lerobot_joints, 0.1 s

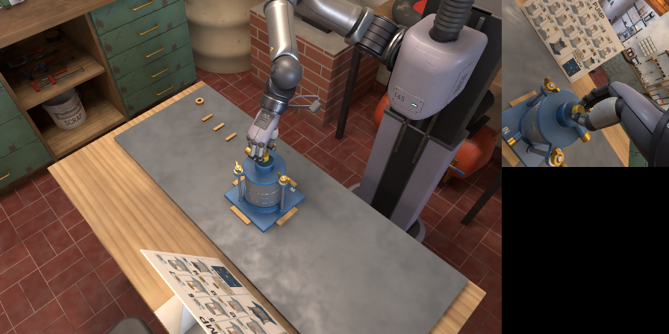R joints 134 51 52 111 -95 -53 52, 525 -132 1059, 1 0 -100, 99 17 1, 13, tips 15 26 104, 16 52 105, 3 50 104, -8 36 47. Torso joints 782. Base. Camera 937 292 1755, -41 -47 -78, -73 68 -3
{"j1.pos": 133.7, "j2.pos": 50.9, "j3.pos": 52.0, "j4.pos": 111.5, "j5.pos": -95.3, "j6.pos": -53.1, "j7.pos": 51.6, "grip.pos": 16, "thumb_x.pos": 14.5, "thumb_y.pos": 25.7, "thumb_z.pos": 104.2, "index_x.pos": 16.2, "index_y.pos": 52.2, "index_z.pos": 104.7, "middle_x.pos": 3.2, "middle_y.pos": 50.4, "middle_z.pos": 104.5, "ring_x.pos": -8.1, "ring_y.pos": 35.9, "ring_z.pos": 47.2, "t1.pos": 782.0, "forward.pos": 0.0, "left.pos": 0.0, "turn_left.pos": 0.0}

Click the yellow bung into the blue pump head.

{"j1.pos": 132.5, "j2.pos": 50.8, "j3.pos": 51.0, "j4.pos": 111.7, "j5.pos": -97.1, "j6.pos": -51.8, "j7.pos": 52.8, "grip.pos": 0, "thumb_x.pos": 18.7, "thumb_y.pos": 67.0, "thumb_z.pos": 79.3, "index_x.pos": 16.2, "index_y.pos": 30.2, "index_z.pos": 94.7, "middle_x.pos": 4.1, "middle_y.pos": 28.1, "middle_z.pos": 90.7, "ring_x.pos": -8.1, "ring_y.pos": 35.1, "ring_z.pos": 47.9, "t1.pos": 781.8, "forward.pos": 0.1, "left.pos": 0.0, "turn_left.pos": 0.0}
